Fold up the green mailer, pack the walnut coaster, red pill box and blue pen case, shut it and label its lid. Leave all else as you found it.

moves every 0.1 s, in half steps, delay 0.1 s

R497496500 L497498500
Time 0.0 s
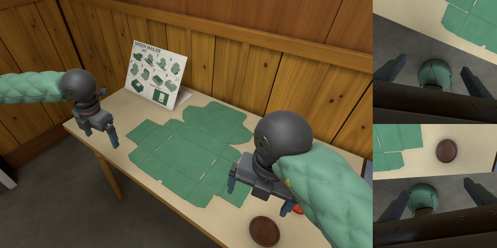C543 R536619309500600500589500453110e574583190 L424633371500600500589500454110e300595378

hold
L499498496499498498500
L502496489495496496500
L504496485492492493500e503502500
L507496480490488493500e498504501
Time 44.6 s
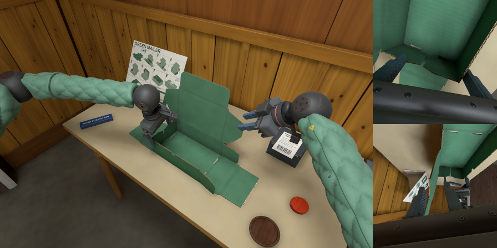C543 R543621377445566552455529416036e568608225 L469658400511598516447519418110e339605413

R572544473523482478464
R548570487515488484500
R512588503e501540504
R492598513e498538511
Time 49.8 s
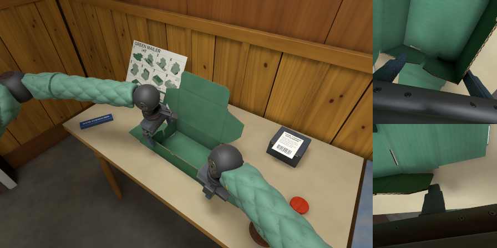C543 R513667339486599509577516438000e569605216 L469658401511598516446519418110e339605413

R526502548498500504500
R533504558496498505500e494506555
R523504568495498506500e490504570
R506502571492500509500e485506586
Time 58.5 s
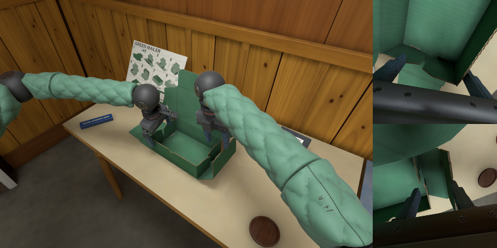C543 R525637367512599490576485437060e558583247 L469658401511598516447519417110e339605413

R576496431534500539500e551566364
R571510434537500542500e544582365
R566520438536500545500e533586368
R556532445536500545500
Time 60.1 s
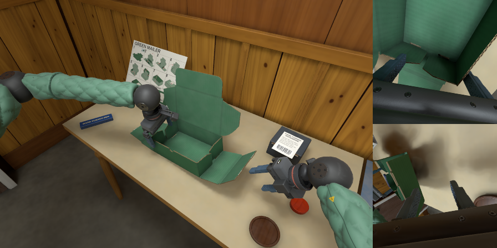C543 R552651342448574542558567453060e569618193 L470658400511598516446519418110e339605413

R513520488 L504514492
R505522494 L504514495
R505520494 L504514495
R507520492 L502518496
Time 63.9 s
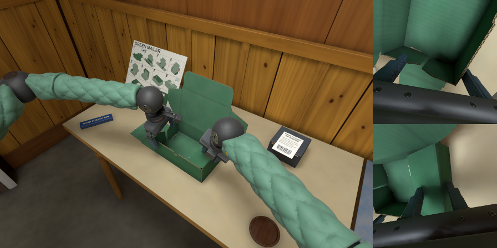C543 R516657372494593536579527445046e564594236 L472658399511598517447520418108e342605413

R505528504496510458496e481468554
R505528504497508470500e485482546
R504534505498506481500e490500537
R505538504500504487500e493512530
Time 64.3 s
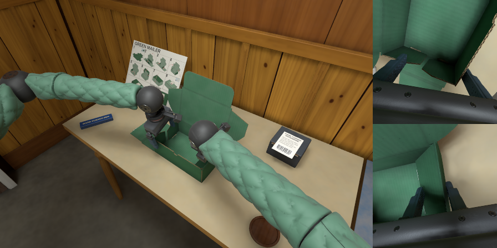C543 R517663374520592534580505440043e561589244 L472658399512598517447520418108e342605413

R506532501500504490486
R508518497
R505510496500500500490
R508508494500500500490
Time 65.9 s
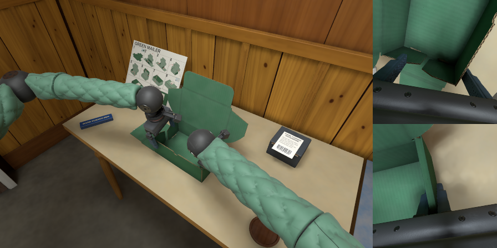C543 R521669372526591533578501438010e561590243 L472658399512598517447521418108e342605413

R500496497
hold
hold
hold
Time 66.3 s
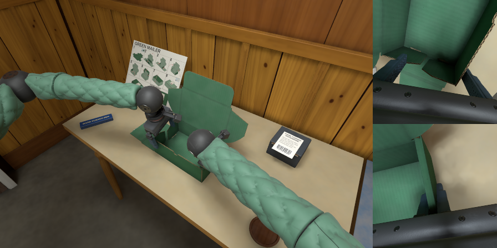C543 R521669372526591533578500438009e561590243 L472658399512598517447521418108e342605413

hold
hold
R500498497500500500510
R502498496500500500508
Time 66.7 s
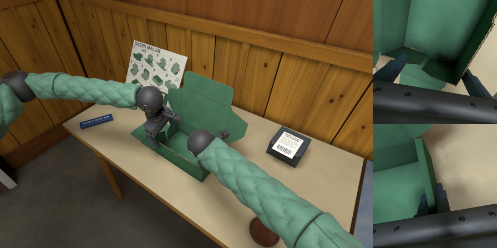C543 R521669372526591533578500438009e561590244 L472658399512598517447521418108e342605413

R507500492496500495500
R510502490494500492500
R508510494494500492500
R506518498495500494500
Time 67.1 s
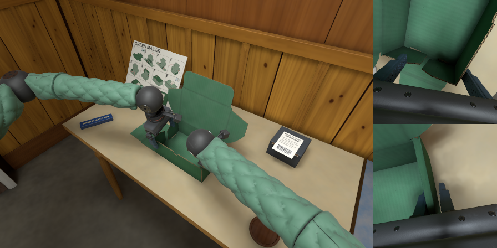C543 R522669371529591531578496438018e561589244 L472658399512598517447521418108e342605413

R508526501495500494500
R510532503495502494500
R512540503495502494500
R514546505
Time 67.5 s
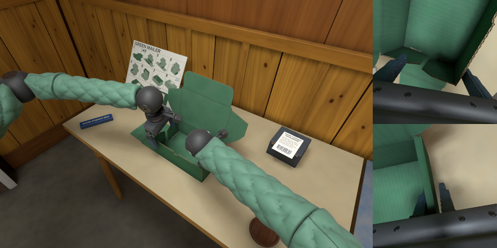C543 R522670371530591529579493439018e560590246 L472658399512598517447521418108e343605413

R515544506497504492500
hold
hold
R515544506
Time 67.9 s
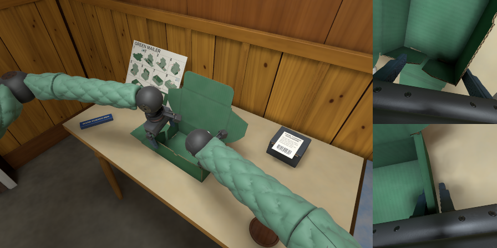C543 R522671371530591528579493439018e560590247 L472658399512598517447521418108e343605413

R516546508
R516546508
hold
R516546508
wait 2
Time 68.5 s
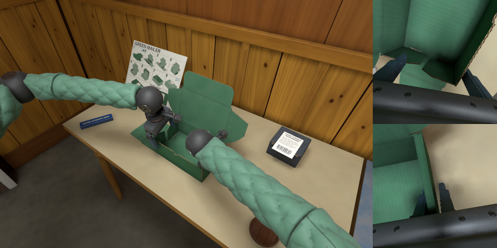C543 R522671371530591528579493440018e560591247 L472658399512598517447521418108e343606413

R506516505506504501500e503508498
R498490504513504508500e507504480
R500486503511502504500
hold
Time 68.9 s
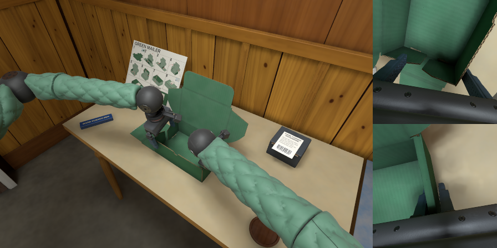C543 R522670372525591532579500439017e561591244 L472658399512598517447521418107e342605413

R499494498503500498500
hold
hold
hold
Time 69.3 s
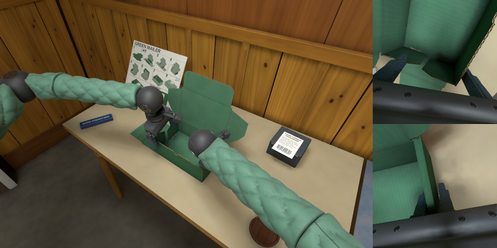C543 R522669372526591533579500439017e561590243 L472658399512598517447521418108e342605413

hold
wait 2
R500498497
hold
hold
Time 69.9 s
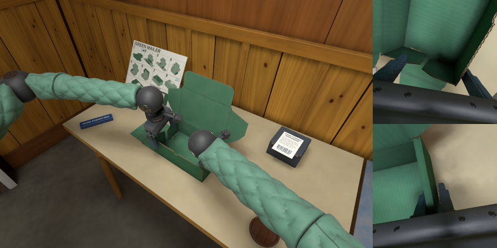C543 R522669372526591533579500439017e561590243 L472658399512598517447521418108e342605413

hold
hold
R502500499
R505500496496500495500
R507502492493500490500
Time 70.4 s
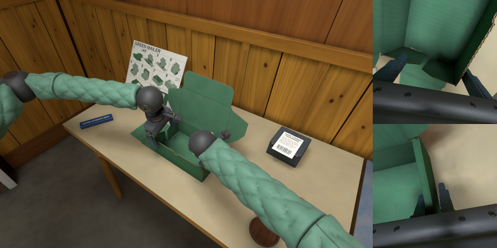C543 R522669371526591533579500439018e561590243 L472658399512598517447521418108e342605413

R508510494493500490500
R508520497495502494500
R510528500495502494500
R511536502494500492500
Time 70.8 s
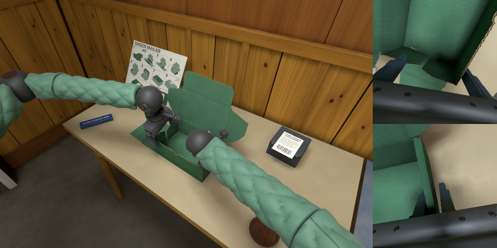C543 R522670371530590530579494439019e560589245 L472658399512598517447521418108e342605413

R512544503
R515550504495504494500
R516548505
hold
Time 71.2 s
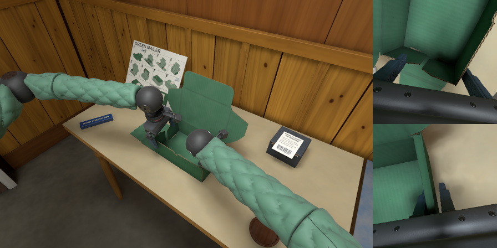C543 R522671371530591529580493440018e560590246 L472658399512598517447521418108e343605413

R516546505
R516546505498504491500
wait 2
R507516502506504501500
R498492501510504507500
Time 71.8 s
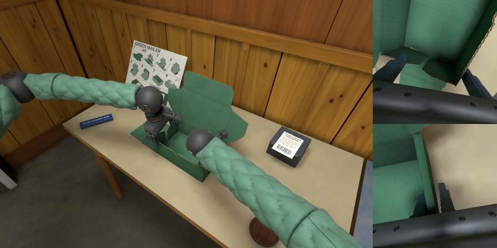C543 R522671371529591529580493440018e560590246 L472658399512598517447521418108e343606413

R500488500511502504500
R499492498
hold
hold
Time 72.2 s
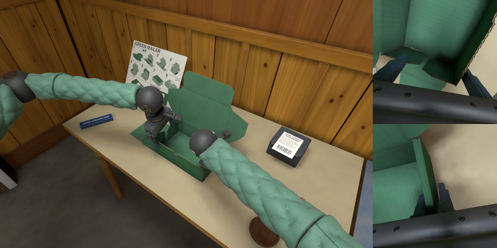C543 R522669372525591533579501439017e562592243 L472658399512598517447521418107e342605413

R499496498
hold
hold
R502498499e497500510
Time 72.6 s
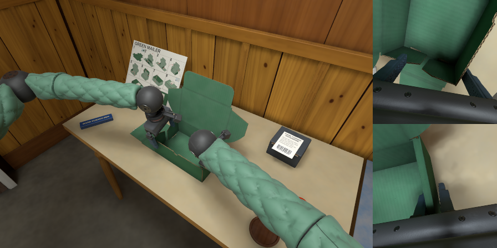C543 R522669372526591533579500439017e562591243 L472658399512598517447521418108e342605413

R503498498
R506500495496500495500
R510502493493500490500
R508510494493500490500
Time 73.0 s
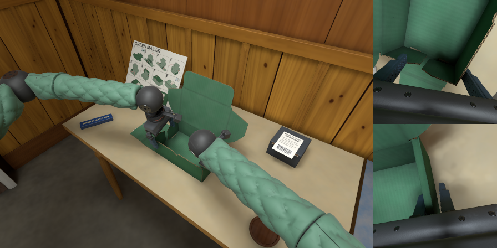C543 R523669371528591532579497439019e561589244 L472658399512598517447521418107e342605413

R509522498494502492500
R510530500495502494500
R511538502494500492500
R514546505
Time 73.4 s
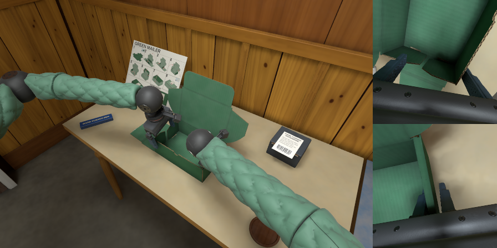C543 R523670371530591529580493440019e560589246 L472658399512598517447521418108e342605413

R515552506
R516552505
hold
hold
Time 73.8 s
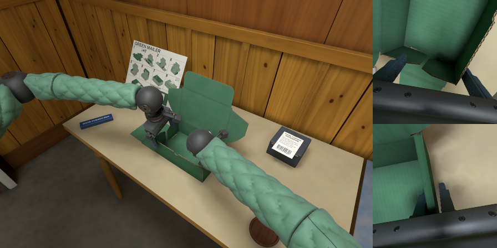C543 R523671371529591529580493440018e560590246 L472658399512598517447521418108e343605413

hold
R516550505502504489500 L499516496
R515550504505504486500 L499512496
R514552502506504485500 L496512495
R513552500508504484500 L496512495
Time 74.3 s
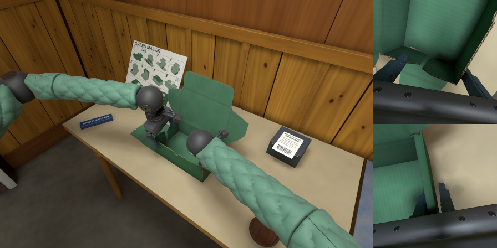C543 R523671371530591529580493440018e560590246 L472658399511598516447520418107e343605413

hold
hold
hold
R507536500508504491500
R504520499509504498500e501510502
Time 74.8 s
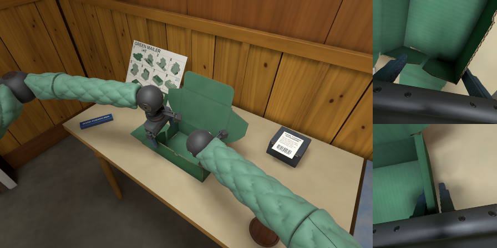C543 R523671372530591530580493440018e561590246 L472658399511598516447519418107e343605413

R502502499510504500500
R500488500511504502500 L496512495494500505503
R499488498508502501500
hold
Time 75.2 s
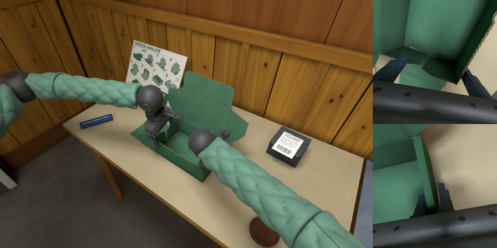C543 R522670372525592531579499438017e561590244 L472658399511598516447519418108e343605413

L496512495
hold
hold
hold
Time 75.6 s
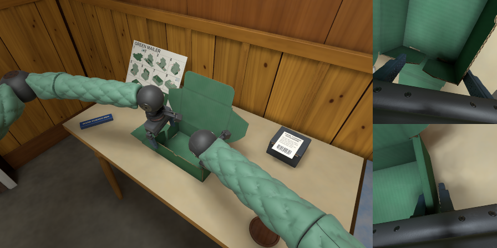C543 R522669371526591533579500438017e561590243 L472658399510598516447519417110e343605413

R505500496496500495500
R508502494494500492500
R506510495496500491500
R506518498497500490500
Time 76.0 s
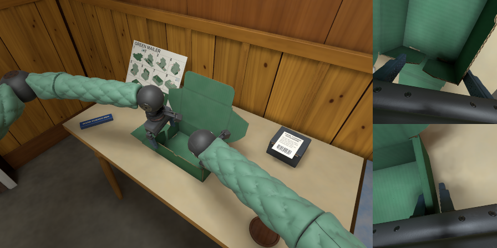C543 R523669371528591531579497439018e561589243 L472658399510598515447519418110e343605413

R504526499498500491500
R506536501498502491500 L499512498
R507544500500502490500
R508548501502502489500
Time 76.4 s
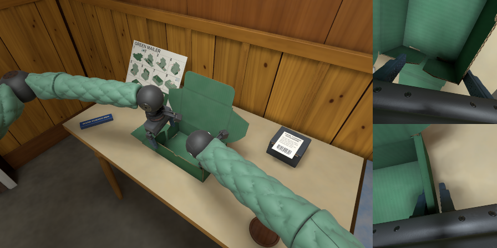C543 R523670371531590531579494439019e561589245 L472658399510598515447519418110e343605413

R508550501
hold
hold
hold
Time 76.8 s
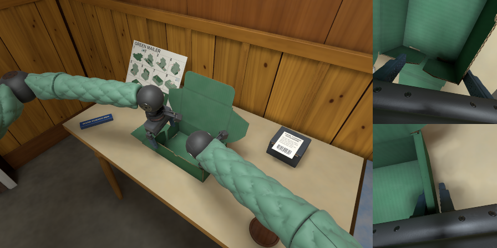C543 R523671371531590530580493440018e561590246 L472658399511598515447519418110e343605413

R502522503507504500500
R495502504508504511482 L499510498
R498496504509502506500 L498496497
L492480496492496503500
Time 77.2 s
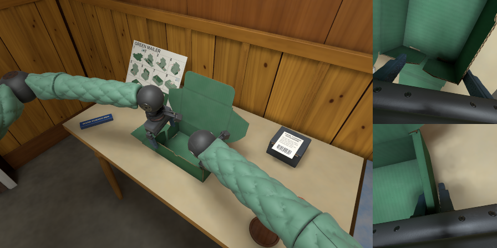C543 R522670371525592531579499439014e561591244 L472658399510598516447519418110e343605413

L478474504491472502500
L468476514492444499500
L464484522492432499500e483498500
L466490525490430500500e483498500
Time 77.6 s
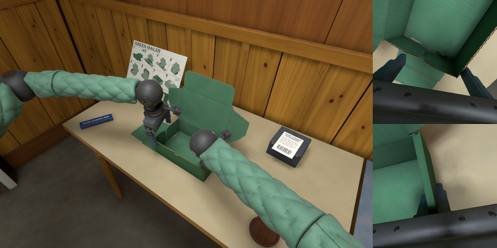C543 R522670372525591533579500439009e562591243 L469655401507599513465514407110e340604413

L470492530492428499500e486504501
L474496535492430499460e488508501
L473498538492430499460e488510501
R496502498 L475500536493430498460e488510501
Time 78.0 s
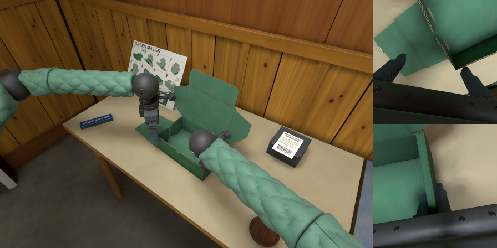C543 R523670372527591532577500436010e561591243 L463653407502600508517507402110e336603413

L475500536494430499463e488512501
L476502535493432500500e488514501
L471508542492440499500e486516501
R500502497502498499500 L467516550492454496500e473520500
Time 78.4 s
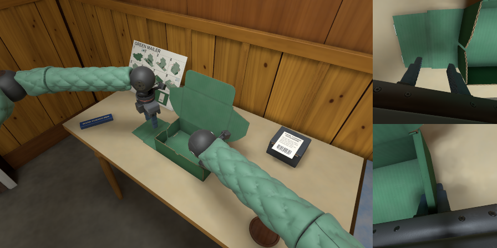C543 R522670372526591533578500438009e562591243 L457654416500600502568501426051e329605413

L460530563492474493500e460532500
L454544569493492490500e457542500
L463564550e470544500
L478574524e490538500
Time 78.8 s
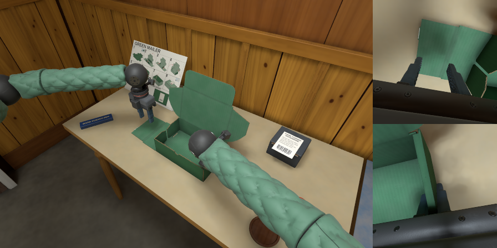C543 R522670372526591533579500438009e562591243 L448662430505600496579493439051e319611413

Re499508508 L494548505500500500500
L499516498500500500500e508514501
R502500499e498500511 Le511508504
hold
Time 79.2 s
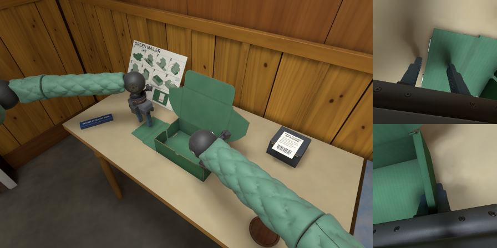C543 R522670372526591533579500439009e562591242 L446671432506600496578493438051e318613413

hold
hold
hold
L502494496
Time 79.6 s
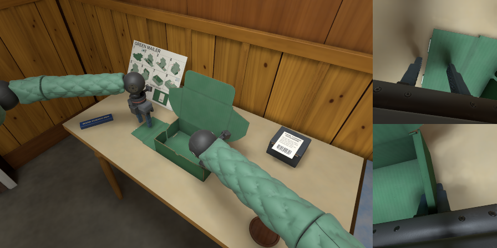C543 R522670372525591532579500439009e561590243 L446671431506600496578493438051e318614413

L502494496
hold
hold
L506508498
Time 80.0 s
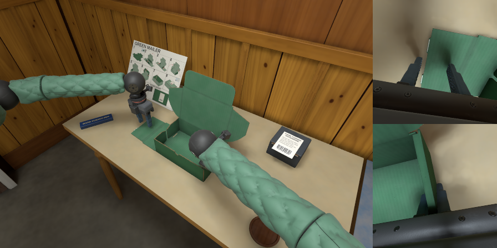C543 R522670372525591533579500439009e561590243 L446671431506600496578493438051e318614413

L512516496
L514514492
L514502489
L510500490
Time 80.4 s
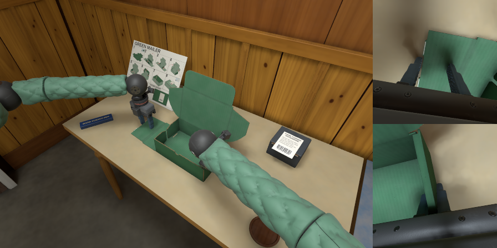C543 R522670372525591532579500439009e561590243 L448673431506600496578493438051e320615413

L507498492
L505490494
L507480492
L508472491
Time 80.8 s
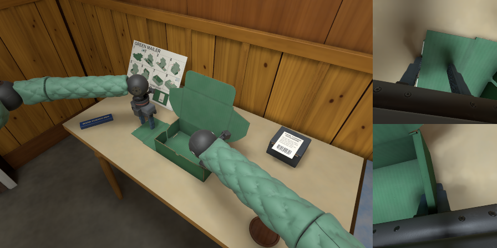C543 R522670372526591532579499438009e561590243 L449673430505600496578494438052e321615413

L510472490
L510472487
L512474486
L515476486
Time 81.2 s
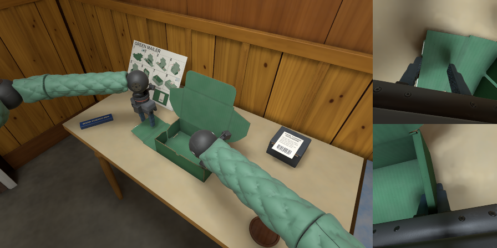C543 R522670371526591532579499438009e561590243 L450667429505600497578494438053e322612413

R497500502 L516476485
L522472479e527494502
L526468475e531488502
L531470472
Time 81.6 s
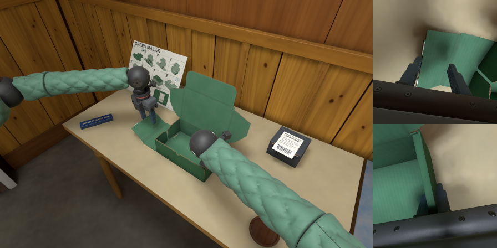C543 R523670371525591531579499438009e562590243 L452662428505600497579495438054e324610413

L534474472
L534476472
L533480470
L533486470
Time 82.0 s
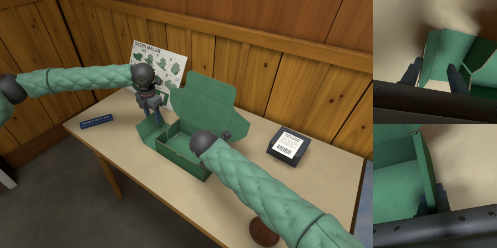C543 R523670371526591532579500438009e561590243 L460656422505600496578494438051e332607413

L531496474501498502500
L520512483511498514500
L504522495522500526463e560480497
L483512510517500520500e533484498
